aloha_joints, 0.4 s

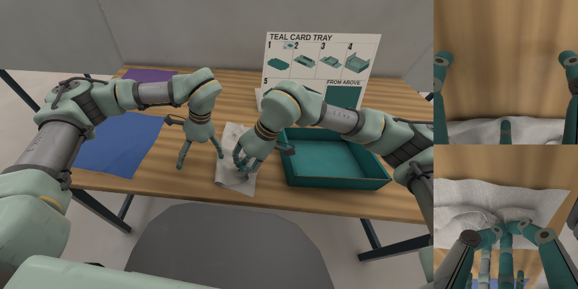R joints 79 27 -77 117 -128 105 88, 415 -20 836, -1 26 -97, -84 52 15, 0, tips 0 -5 147, 10 6 147, -5 4 148. L joints 85 29 -84 110 -140 128 65, 454 132 826, 0 14 -99, 86 50 7, 142, tips 0 82 146, 71 -41 147, -71 -41 147. Torso joints 243. Base. Head 9 49. Camera 103 12 1276, 65 10 -75, 15 -99 0
[1.482, 0.506, -1.473, 1.914, -2.449, 2.231, 1.137, 1.00, 0.000, 0.082, 0.146, 0.071, -0.041, 0.147, -0.071, -0.041, 0.147, 1.382, 0.465, -1.339, 2.041, -2.225, 1.827, 1.541, 0.00, 0.000, -0.005, 0.147, 0.010, 0.006, 0.147, -0.005, 0.004, 0.148, 0.243, 0.000, 0.000, 0.000, 0.149, 0.849]

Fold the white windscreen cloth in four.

[1.483, 0.502, -1.479, 1.912, -2.452, 2.234, 1.137, 1.00, 0.000, 0.082, 0.146, 0.071, -0.041, 0.146, -0.071, -0.041, 0.147, 1.355, 0.536, -1.323, 2.089, -2.220, 1.802, 1.523, 0.17, 0.000, 0.016, 0.134, -0.016, -0.010, 0.128, 0.021, -0.013, 0.126, 0.243, 0.000, 0.000, 0.000, 0.152, 0.850]
